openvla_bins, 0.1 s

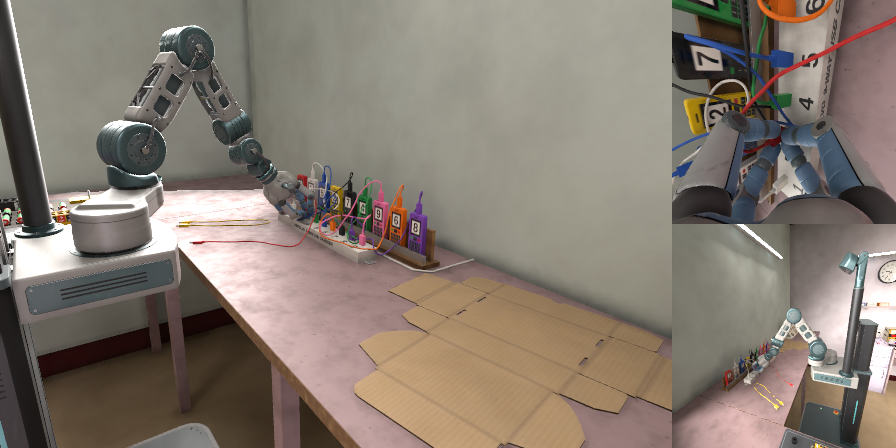R -96 -36 1336, 57 61 56, -82 39 42, 7, tips 0 -19 154, 8 0 152, 0 8 152, -19 0 156. Base. Camera 416, 1 -95 -30

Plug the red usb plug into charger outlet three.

128 128 128 128 128 128 0 128 128 128 128 128 128 128 128 128 128 128 128 128 128 128
